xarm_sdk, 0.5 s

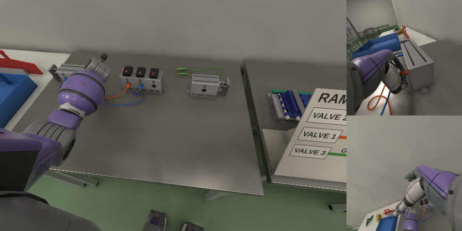R 352 102 574, 1 97 -23, 100 -1 0, 96, tips 15 -12 123, 21 106 124, 4 106 125, -13 107 122. L 496 551 40, 31 25 -92, 24 -95 -18, 1, tips 16 -37 105, 18 -59 108, 6 -45 63, -11 -43 56. Base. Head 16 57. Camera 108 19 564, 53 15 -84, 28 -96 0
right.set_servo_cartesian([352.0, 101.7, 574.1, -179.3, -76.9, 88.5])
right.set_gripper_position(850)
right.move_thumb(15.0, -12.0, 123.1)
right.move_index(21.1, 105.6, 124.2)
right.move_middle(4.0, 106.3, 125.3)
right.move_ring(-12.5, 106.7, 121.6)
left.set_servo_cartesian([496.0, 551.0, 39.6, -169.0, -20.7, 10.4])
left.set_gripper_position(6)
left.move_thumb(15.7, -36.7, 105.4)
left.move_index(18.2, -59.2, 107.8)
left.move_middle(6.5, -45.4, 63.0)
left.move_ring(-10.7, -42.9, 55.7)
base.move(0.0, 0.0, 0.0)
head.move(16.0, 56.9)

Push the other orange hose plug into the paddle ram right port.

right.set_servo_cartesian([354.9, 101.6, 573.2, -178.7, -76.9, 87.9])
left.set_servo_cartesian([507.8, 549.0, 40.0, -169.2, -20.8, 10.0])
left.set_gripper_position(0)
left.move_thumb(21.4, -59.3, 89.8)
left.move_index(23.2, -36.5, 92.0)
left.move_middle(6.5, -45.4, 62.9)
left.move_ring(-10.9, -43.1, 56.4)
base.move(0.1, 0.0, 0.0)
